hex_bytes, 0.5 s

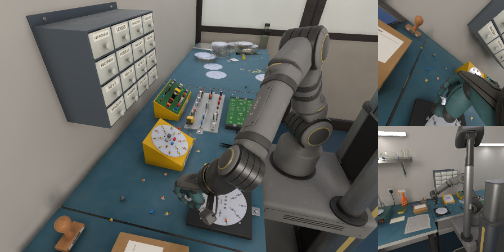R 3 451 306, 0 100 -1, -76 0 64, 0, tips 15 28 91, 16 44 92, 5 37 59. Base. Camera 488, 1 58 82, 100 -1 0

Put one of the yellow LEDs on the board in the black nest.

6F65E3865800803A47FE1800800800800800800800800800800800800
